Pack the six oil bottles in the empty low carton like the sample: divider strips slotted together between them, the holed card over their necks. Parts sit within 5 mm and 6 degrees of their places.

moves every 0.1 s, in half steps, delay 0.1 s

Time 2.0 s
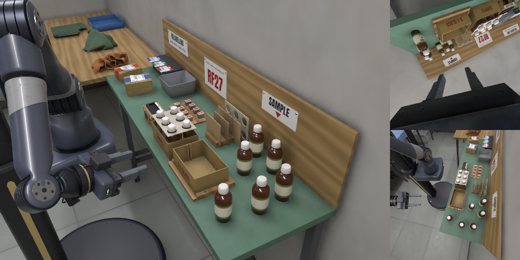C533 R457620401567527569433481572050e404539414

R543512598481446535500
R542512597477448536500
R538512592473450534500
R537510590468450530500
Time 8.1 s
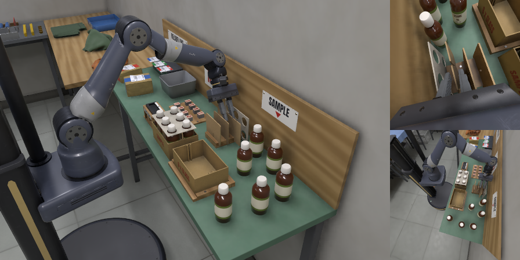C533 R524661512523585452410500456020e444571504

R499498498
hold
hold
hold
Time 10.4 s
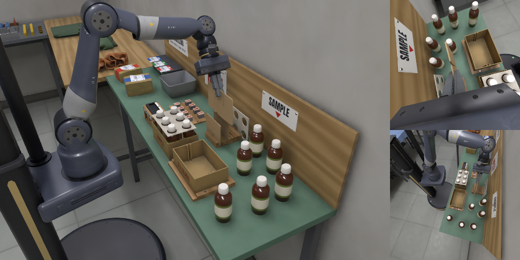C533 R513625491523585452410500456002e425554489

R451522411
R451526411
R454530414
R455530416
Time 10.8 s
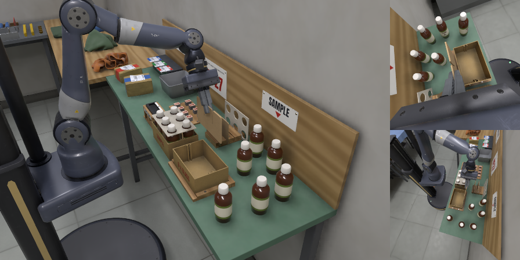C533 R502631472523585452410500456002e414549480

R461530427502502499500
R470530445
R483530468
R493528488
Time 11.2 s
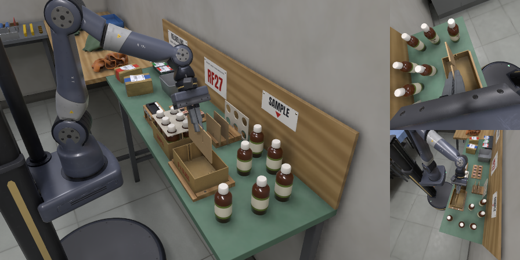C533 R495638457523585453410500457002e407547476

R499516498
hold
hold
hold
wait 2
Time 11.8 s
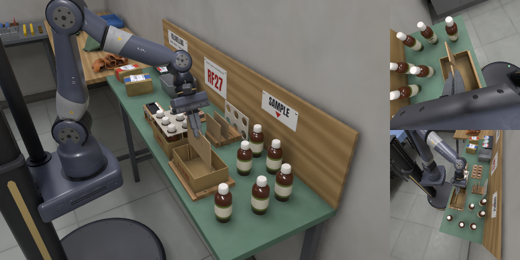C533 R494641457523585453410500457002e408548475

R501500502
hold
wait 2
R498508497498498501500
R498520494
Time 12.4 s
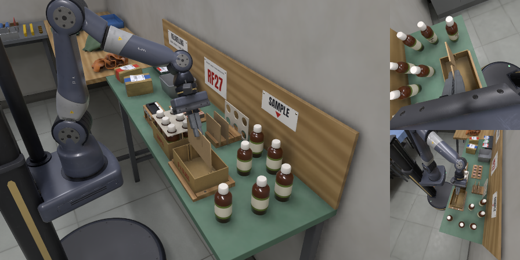C533 R495641457523585453410500457002e408548475

R499526496
R499530498
R500544500
R500556500
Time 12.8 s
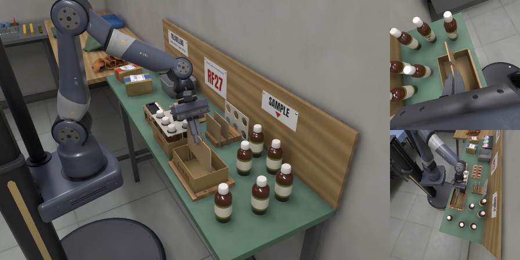C533 R494647456523585453410499456002e411548476

R500556500
R498548501
R498534501
R499522498500500500514
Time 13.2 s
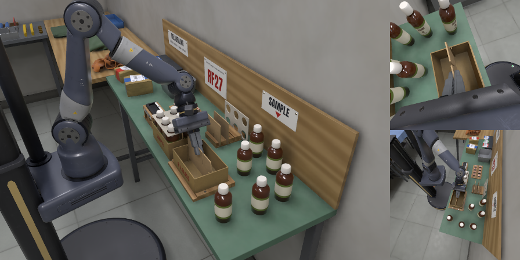C533 R494659456523585453410499456002e419551477

R499512498
hold
hold
R500498500
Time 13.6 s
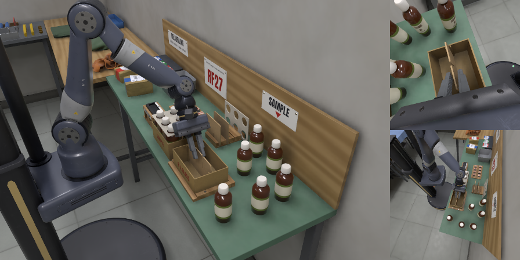C533 R494661456523585453410499456016e421551477

hold
hold
R500482500
R498462501
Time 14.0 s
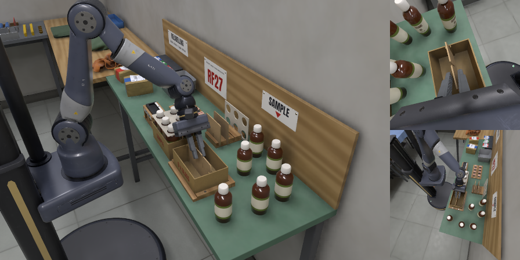C533 R494661456522585453410499456016e421551477

R500446510
R504440525
R509450554
R513464579499500498504
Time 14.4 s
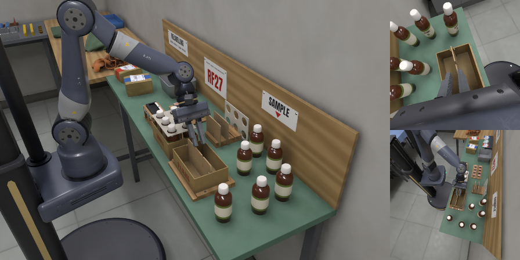C533 R495651459523585453410499456016e414549477

R515482592
R516496596
R517504598
R517506598500500500500
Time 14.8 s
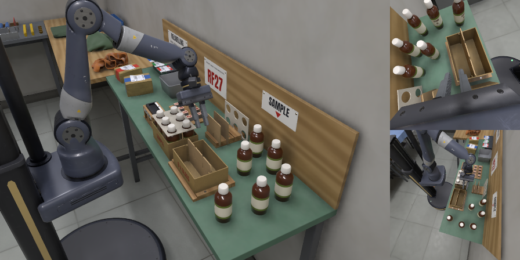C533 R498646478523584452410500456020e416550483

R517508598
R516510596
R514510590499500498500
R514510580
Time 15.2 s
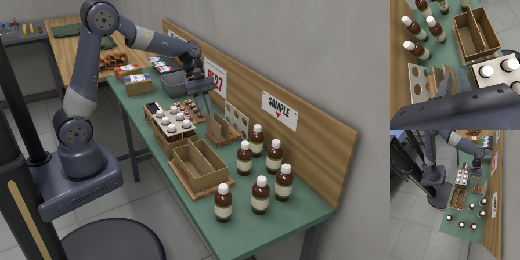C533 R502648503523584451410500456020e424555493

R511510557
R507510532
R504506515
hold
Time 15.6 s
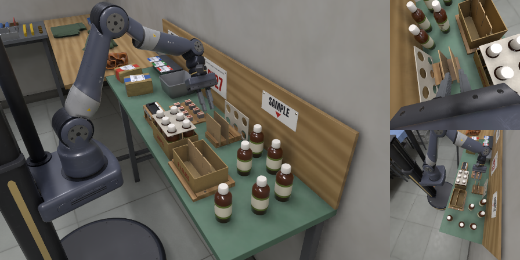C533 R504650514524584451410500456020e429559500

hold
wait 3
R498498497
hold
hold
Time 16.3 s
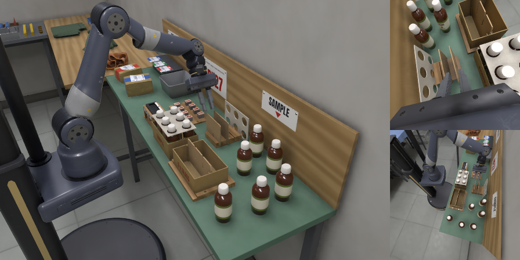C533 R504650514524584451410500456020e429559500

hold
R501514492
R503528488
R505534486500498500500
R505534486
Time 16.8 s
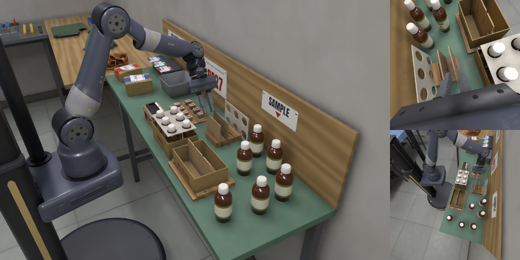C533 R504653513524584451410500456020e430560501

R505530486
R504526489
R502514493
hold
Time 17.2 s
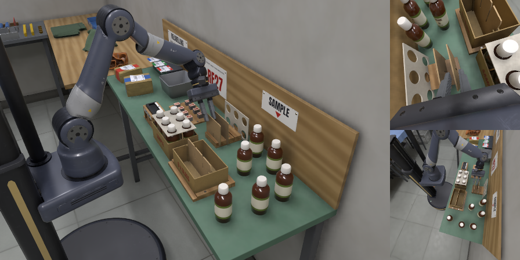C533 R506660510524584451411500455020e433562501

hold
R499498498500500500480
hold
hold
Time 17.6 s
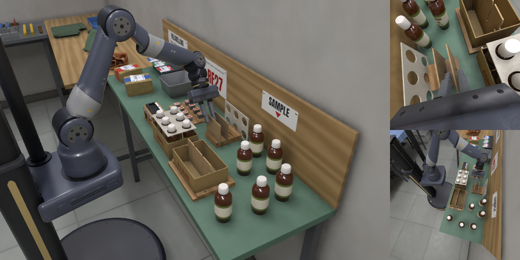C533 R506661510524584451411500455013e433562501

hold
hold
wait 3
R499480498
R499458498
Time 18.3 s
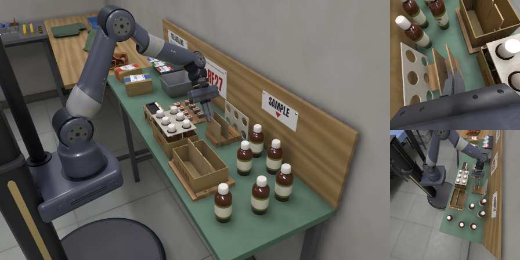C533 R506661510524584451411500455002e433562501

R498432491500494500500
R497414480500486500500
R491414459500472500500
R488426439500460500500
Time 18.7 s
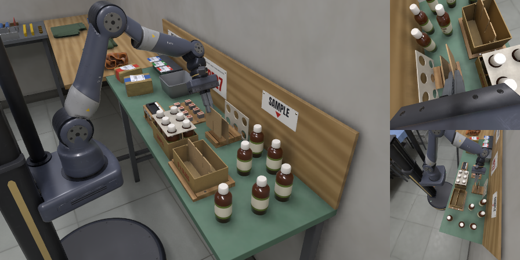C533 R506647508527584452413500451002e426557496

R488444429500452500500
R486460427500448500500
R486474430500448500500
R488482436500452500500
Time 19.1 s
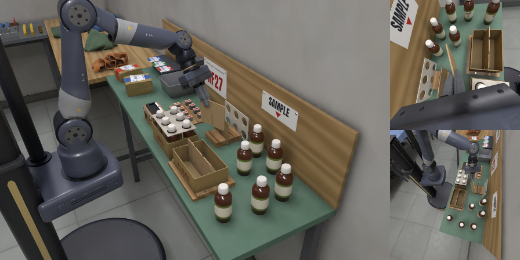C533 R503634494541584465435500424002e409548482

R489488443500458500500
R491490449500462500500
R491494456500466500500
R491496459500468500500
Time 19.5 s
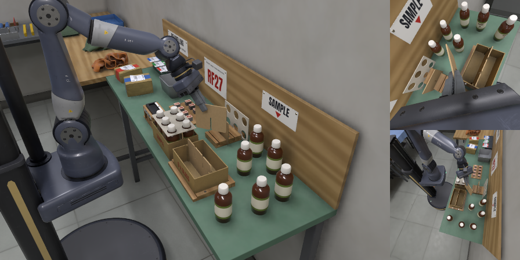C533 R501631481551584481464500407002e396546475

R492496461498470501500
R492496463498472501500
R490498465500472500500
R490496465499472498500
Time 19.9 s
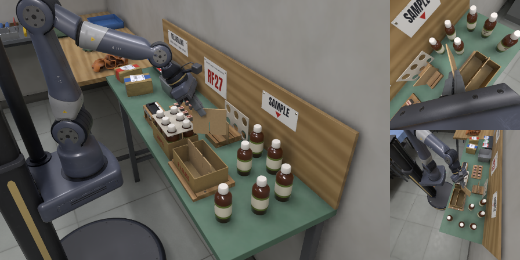C533 R499630472553584492486500401002e390546473

R493496465499474498500
R493498465500474500500
R492498463498472501500
R491498462498470501500
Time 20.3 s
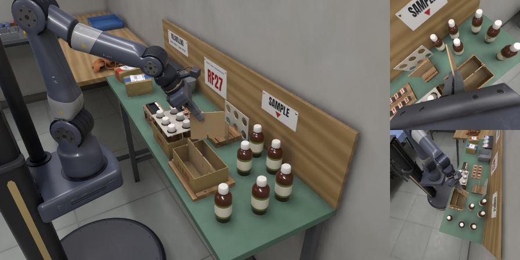C533 R497630465554584502503500400002e388546473

R489498460500468500500
R490500457499466498500
R490504457499466498500
R489508460500468500500
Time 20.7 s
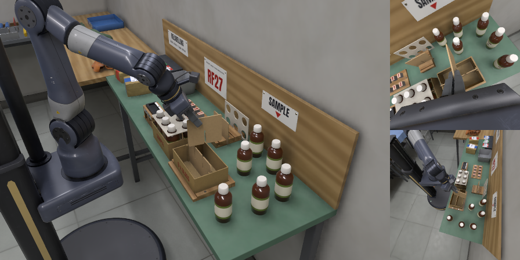C533 R495629455552584516529500404002e391546472

R492516473500480500500
R497522490498492501500
R499514498
R500506500
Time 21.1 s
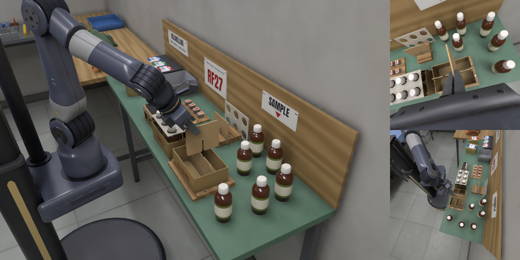C533 R493632449549584524544500410002e396546469

hold
hold
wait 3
R500500503502498499500
hold
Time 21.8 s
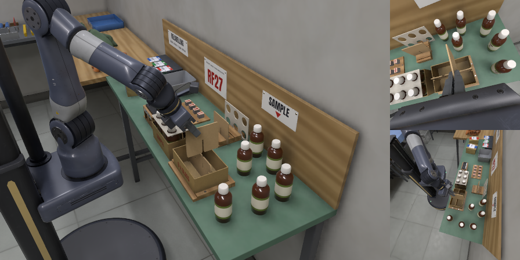C533 R493633449548584523544500410002e397546469

R500500500500500500500
hold
hold
R498510497497502500500
R496520495
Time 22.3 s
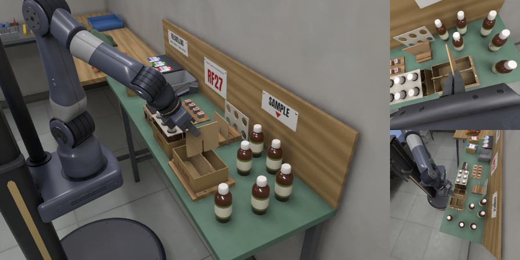C533 R493634449548584524544500410002e397546469

R496526498499502498500
R499530498
R500542500
R500554500
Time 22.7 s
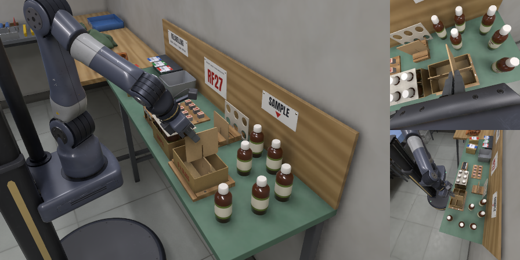C533 R493639448549584522543499410002e398546468

R500562500
R500564500
R500558500
R498550501
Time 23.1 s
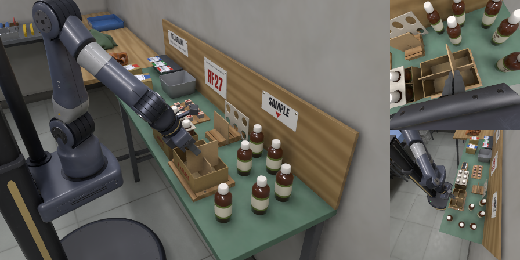C533 R493652448549584522543499410002e406548464

R500536500
R500524500500500500514
R500510500
hold
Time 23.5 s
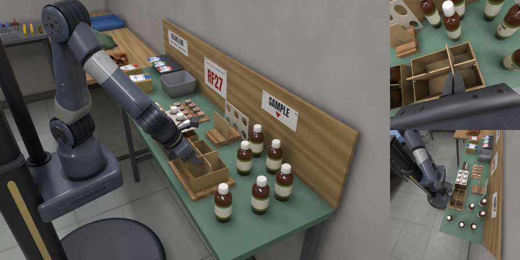C533 R493661448549584522543499410003e412549461

hold
hold
hold
R500480500
R498458501
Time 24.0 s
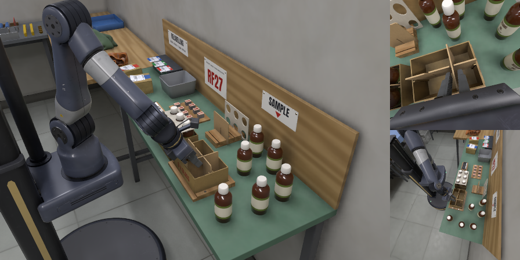C533 R493661448549584522543499410016e412549461

R500444503500502500500
R502440509500506500500
R508452527500516500500
R513470543501526502500
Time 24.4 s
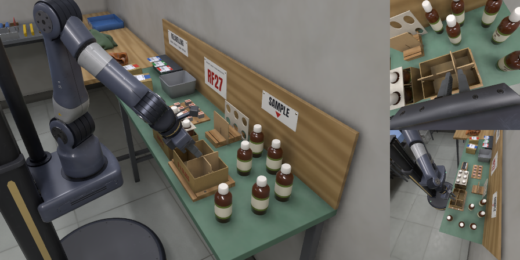C533 R493650449550584521541498409016e404547466

R514486547501530502500
R514494545500530500500
R512496539500528500500
R510498535500524500504
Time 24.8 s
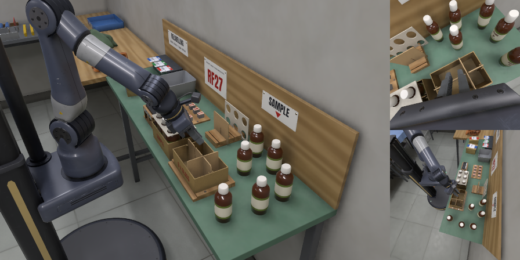C533 R496646459553584510521498402016e399546471

R510500533500522500500
R510500533502522499500
R510498533502522499500
R509500531501522502500
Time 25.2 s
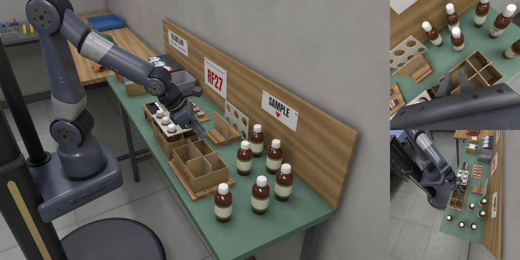C533 R498646466554584502506498400020e398546472

R510500530500522500500
R509500528502522499500
R509502531502522499500
R509502534500522500500
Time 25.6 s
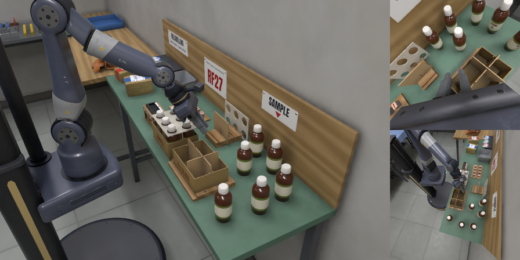C533 R500645474554584492488499401020e400546474

R509502538500524500500
R512502541502528499500
R514504547502532499500
R514504555500538500500
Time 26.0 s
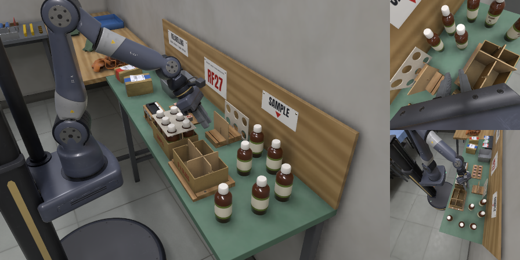C533 R503646482552584482470499405020e405547477

R517504565500544500500
R519504574502548499500
R520506581502552499500
R519506584502554499500
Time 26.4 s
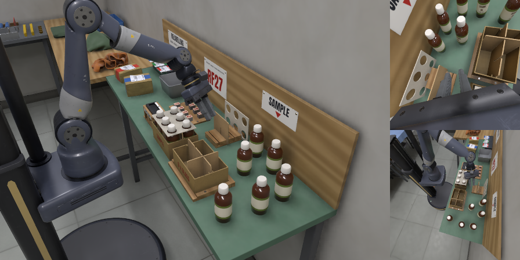C533 R506647494545583469445499417020e416551486

R520508581502552499500
R515508572500546500500
R511508550501532502500
R507508525502518499500
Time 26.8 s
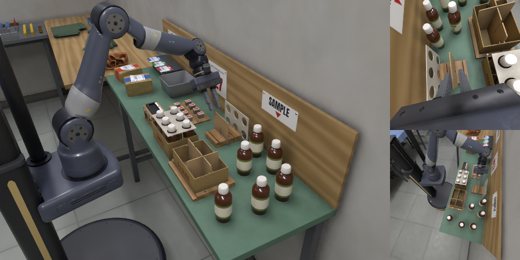C533 R511649514529583452415500448020e431560501

R502504509502508499500
hold
R499498498500500500500
hold
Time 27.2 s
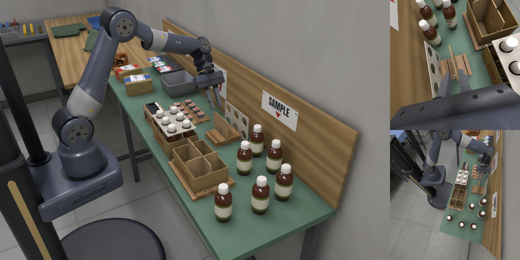C533 R511650518524583450410500456020e434564504

R500502497
R503512490
R505524484
R505532484
R503536485
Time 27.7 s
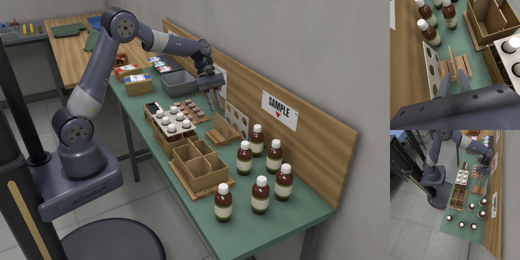C533 R512653517524583450410500456020e435564504

R505532486
R504526489
R502514493
hold
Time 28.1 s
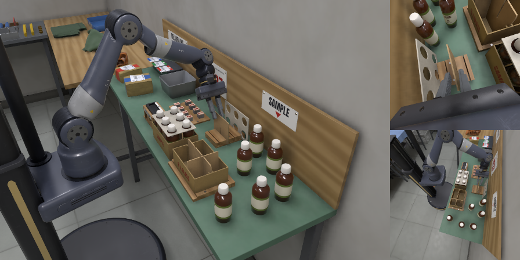C533 R513660514524583451410500456020e438566504

hold
R499498498500500500480
hold
R499500498
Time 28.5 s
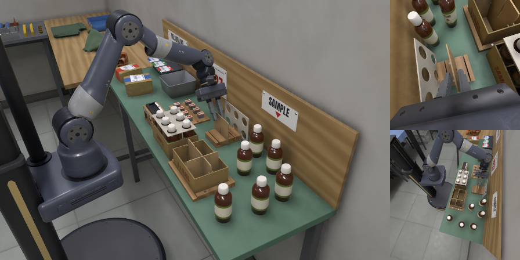C533 R513661514524583450410500456019e438566504

hold
hold
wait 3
R499480498
R499458498
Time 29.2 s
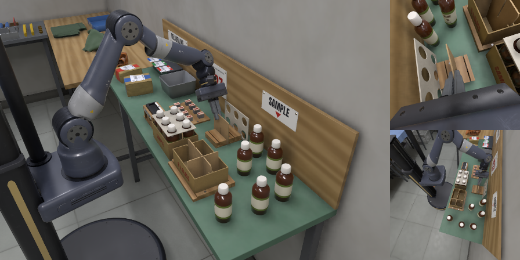C533 R513661514524583450410500456002e438566504

R497432492500496500500
R492416483500488500500
R483416465500474500500
R475426448500460500500
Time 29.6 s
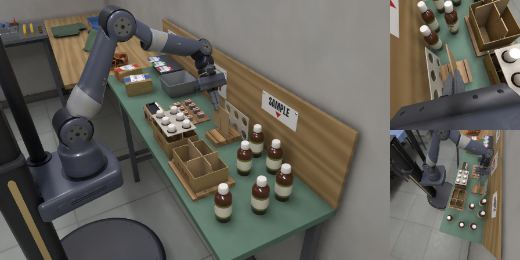C533 R513650513526583451412500453002e432561500

R472444441500452500500
R469462438500448500500
R469476438500448500500
R472482441500450500500
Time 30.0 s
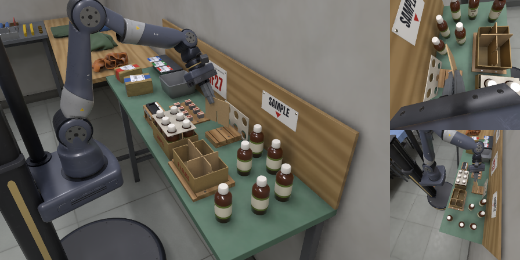C533 R507635500542583464435500424002e414550486

R473488445500452500500
R475494451498458501500
R477496457498462501500
R479498463501466502500
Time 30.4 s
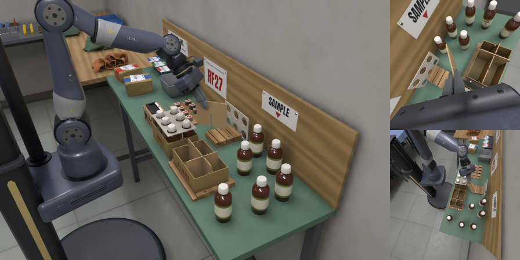C533 R501632488552583481466499406002e398546476

R481498466501468502500
R483498468498470501500
R484498469498472501500
R482498471500474500500
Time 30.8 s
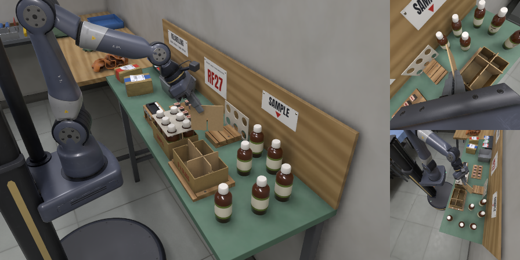C533 R497632480554584494489499401002e389546473

R482498471500474500500
R482498471500474500500
R484498472498474501500
R482498471497472500500
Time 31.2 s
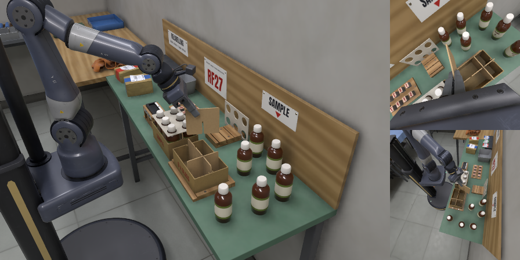C533 R493631473554584505509500400002e384546473

R481498469499470498500
R480500467500470500500
R483500468500470500500
R484502469500472500500
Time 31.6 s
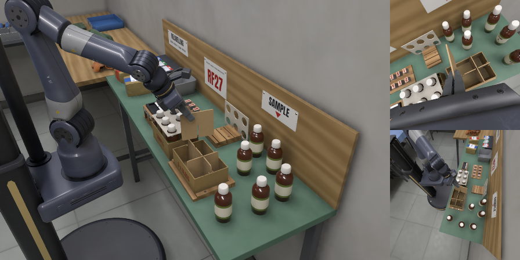C533 R489631466552584516530499405002e383546475

R488510481498484501500
R495518494498494501500
R499514498
hold
